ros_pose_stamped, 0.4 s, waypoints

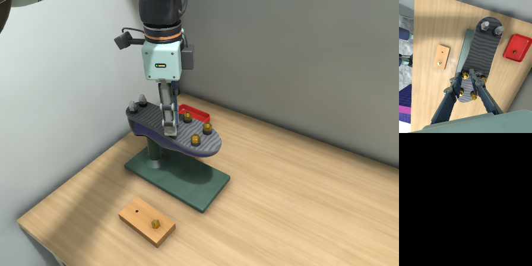R 598 219 207, 0 -1 -100, 72 70 -1, 25. Base. Camera 322 -182 580, 51 57 -64, 74 -67 -1
pose: {position: {x: 0.5980, y: 0.2193, z: 0.2068}, orientation: {x: -0.388, y: -0.922, z: 0.004, w: 0.000}}
gripper: {position: 0.0252}
base: {forward: 0.0000, left: 0.0000, turn_left: 0.000}

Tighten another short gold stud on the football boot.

pose: {position: {x: 0.5975, y: 0.2183, z: 0.2065}, orientation: {x: -0.080, y: -0.997, z: 0.004, w: 0.003}}
gripper: {position: 0.0132}
